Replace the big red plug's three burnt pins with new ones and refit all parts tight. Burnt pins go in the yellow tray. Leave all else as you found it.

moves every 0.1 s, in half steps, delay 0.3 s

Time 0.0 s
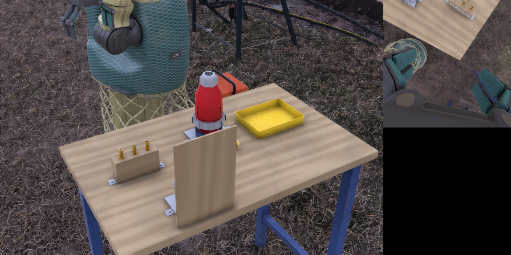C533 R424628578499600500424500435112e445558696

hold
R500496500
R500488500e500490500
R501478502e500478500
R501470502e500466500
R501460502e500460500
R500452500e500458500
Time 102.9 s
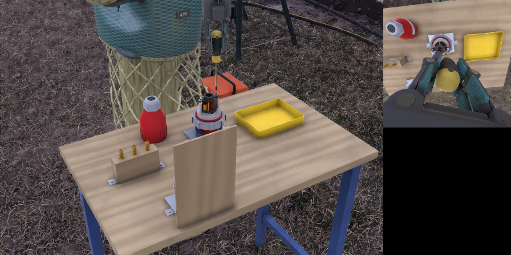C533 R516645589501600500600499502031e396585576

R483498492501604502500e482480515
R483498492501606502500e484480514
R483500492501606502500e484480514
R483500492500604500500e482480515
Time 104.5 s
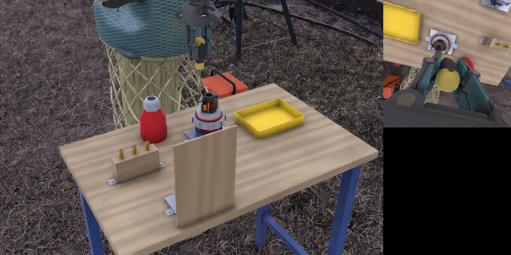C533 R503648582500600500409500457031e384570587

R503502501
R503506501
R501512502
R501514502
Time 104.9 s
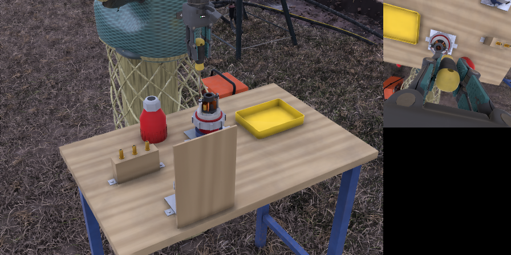C533 R503648582500600500409500458031e384570587

R500512500500482500500
R500506500499440498500e496522491
R500506500499410498500e493534485
R501506497499398498500
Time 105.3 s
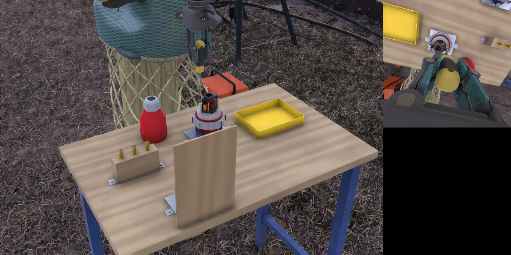C533 R503650582500600500409500457031e384570586

R501506497499396498500e496532486
R502506499497398499500
R503506501497398499500e497528488
R502506499499396498500
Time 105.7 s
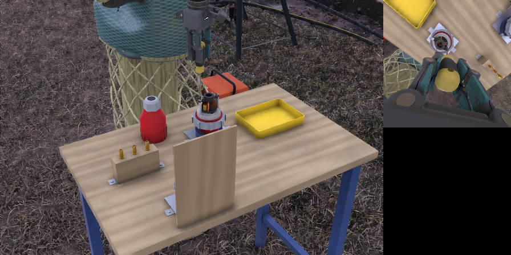C533 R503650582500600500447500415031e383575584

R502506499500396500500e500526489
R500506500499396498500
R500506500499398498500e499524492
R502506499497398499500e500526489
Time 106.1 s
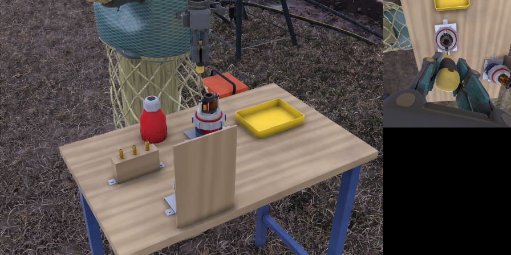C533 R503650582500600500522500402031e383580582

R502506499497396499500
R502506499499396498500e499524492
R502506499499398498500
R502506499499398498500e499524492
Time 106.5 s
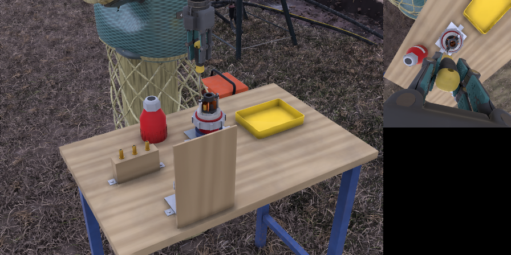C533 R503650582500600500583500445031e383585580

R502506499499396498500
R500506500499396498500e499522494
R500506500499404498500
R500506500499440498500
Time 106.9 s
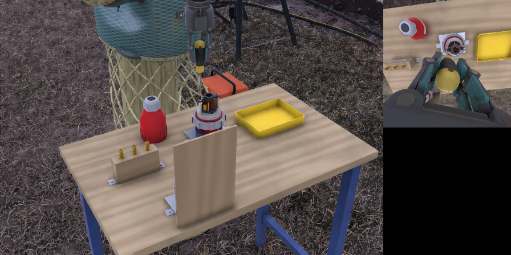C533 R503650582499600501596500528031e383590578

R502506499499478498500
hold
hold
R500496500
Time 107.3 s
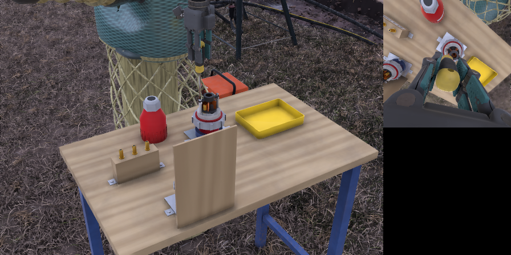C533 R503650582500600501568500574031e383592577

R501486502499506498500
R501484502500544500500e499494503
R501490502500582500500e502488504
R503496501501598502500e500484504
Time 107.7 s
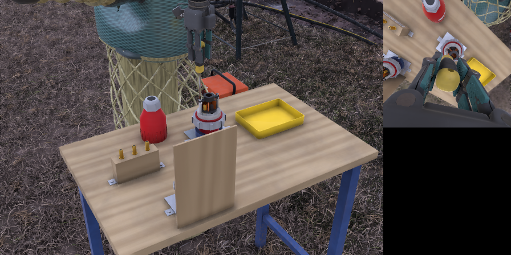C533 R503650582499600501566500575031e383592578

R503498501501602502500
R500500500500602500500e497482508
R500498500500602500500
R500498500500602500500e500480509
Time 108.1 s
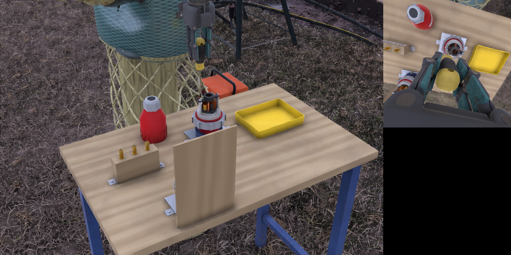C533 R503647582500600501594500533031e383589578

R500498500501602502500
R501498502501602502500e501482506
R501498502500604500500
R501500502500604500500
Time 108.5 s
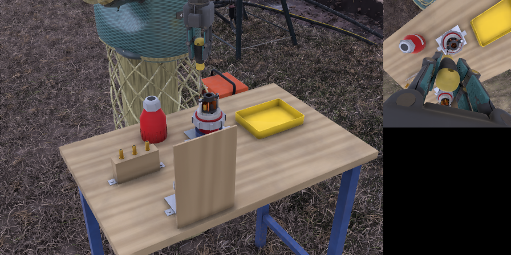C533 R503648582501600500586500449031e382584581

R499500503501602502500e500478509
R500498500501602502500
R500498500500602500500e500476511
R500498500500602500500
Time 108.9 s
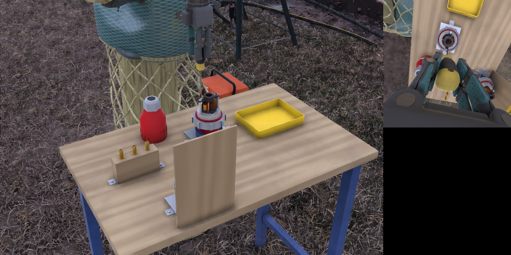C533 R503648582501600500525500403031e383579583

R499500503500602500500e503474512
R501498502500604500500
R501498502500604500500e506474513
R501498502503602501500
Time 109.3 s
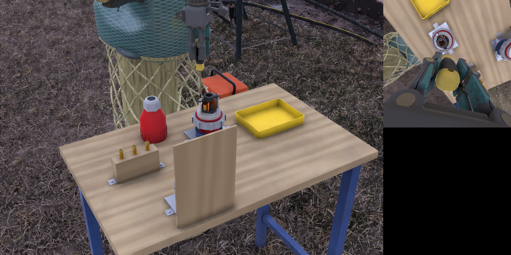C533 R503648582500600500459500409031e383574585

R501498502502602499500e507472515
R501498502500606500500
R499500503501606502500e511464519
R501498502501606502500e511466519
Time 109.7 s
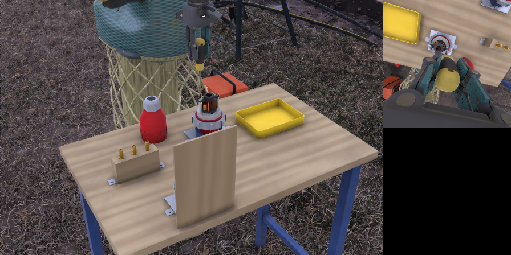C533 R503648582500600500407500464031e384568588

R501498502500600500500
R501498502500564500500e506476513
hold
hold
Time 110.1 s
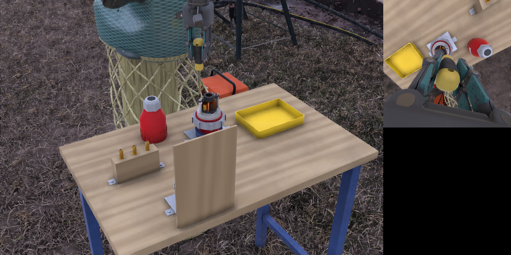C533 R503648582499600500409500542031e386561592

R502500499500500500500
hold
hold
R501504502
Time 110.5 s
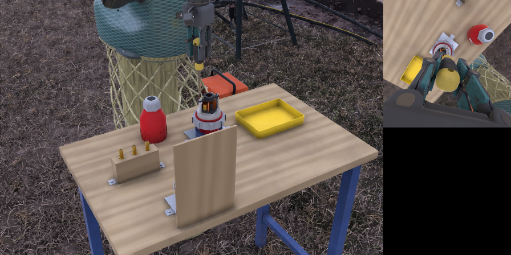C533 R503648582500600500425500566031e387558593

R500510500
R500512500
R501512502500494500500
R501508502500456500500e494522487
